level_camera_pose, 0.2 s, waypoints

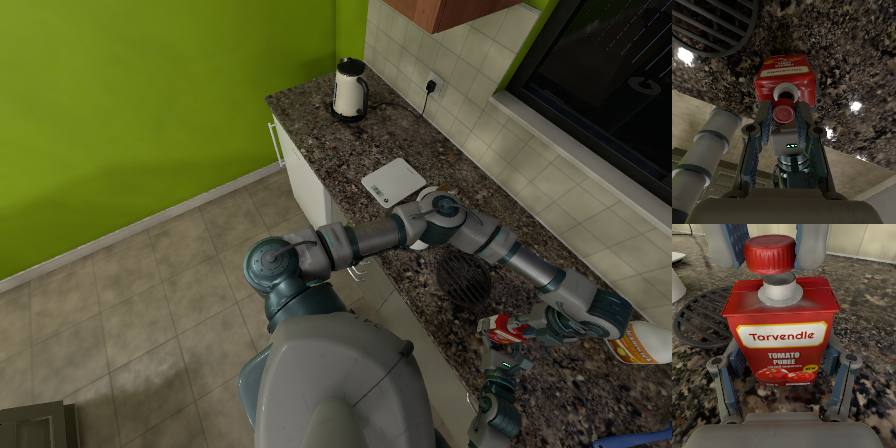R 470 789 76, 44 27 86, 89 0 -46, 73. L 464 693 71, -1 100 0, 82 1 -58, 26. Base. Camera 854, 0 88 47, 100 0 0
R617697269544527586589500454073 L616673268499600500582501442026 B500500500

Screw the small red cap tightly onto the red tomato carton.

R618697269544528586589500454070 L617674268499600500594501466018
